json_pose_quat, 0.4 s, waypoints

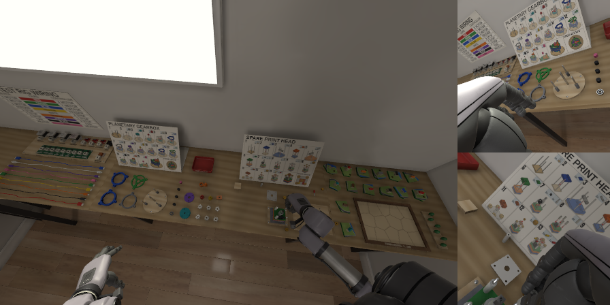R 261 -385 141, 1 0 -100, 94 -33 1, 1, tips 15 39 124, 21 53 125, 5 56 125, -12 43 55, -28 40 51. L 369 319 271, 0 0 -100, -100 0 0, 96, tips 15 12 123, 26 -105 124, 5 -106 125, -16 -106 122, -40 -102 103. Base. Head -28 58. Camera 221 -32 961, 47 -25 -85, -47 -88 0
{"right": {"position": [0.261, -0.385, 0.141], "rotation": [0.003, 0.816, 0.578, 0.001], "gripper": 0.001, "thumb": [0.015, 0.039, 0.124], "index": [0.021, 0.053, 0.125], "middle": [0.005, 0.056, 0.125], "ring": [-0.012, 0.043, 0.055], "little": [-0.028, 0.040, 0.051]}, "left": {"position": [0.369, 0.319, 0.271], "rotation": [0.000, -0.707, 0.707, 0.000], "gripper": 0.096, "thumb": [0.015, 0.012, 0.123], "index": [0.026, -0.105, 0.124], "middle": [0.005, -0.106, 0.125], "ring": [-0.016, -0.106, 0.122], "little": [-0.040, -0.102, 0.103]}, "base": [0.000, 0.000, 0.000], "head": [-0.488, 1.013]}

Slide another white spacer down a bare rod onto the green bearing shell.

{"right": {"position": [0.261, -0.385, 0.136], "rotation": [0.031, 0.816, 0.577, 0.004], "gripper": 0.000, "thumb": [0.016, 0.050, 0.121], "index": [0.021, 0.048, 0.124], "middle": [0.005, 0.050, 0.122], "little": [-0.027, 0.040, 0.051]}, "left": {"position": [0.369, 0.320, 0.272]}, "base": [0.001, -0.001, 0.000], "head": [-0.482, 1.014]}
